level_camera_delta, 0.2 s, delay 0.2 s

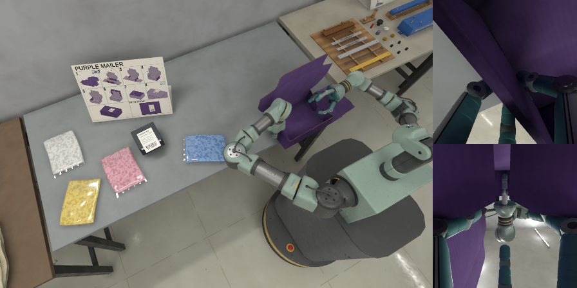R 495 1067 734, -85 18 -49, 35 -50 -79, 73, tips 0 -45 147, 39 23 147, -38 22 147. L 283 1154 613, 6 100 3, 87 -7 50, 10, tips 0 26 143, 4 4 146, -6 4 146. Base. Camera 1978, 0 90 43, 100 0 0

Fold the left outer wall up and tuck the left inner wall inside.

R499492501499500504513t500494500i518491498m499500500 L502502503500500500527t500488496i467512473m534512473 B500500500
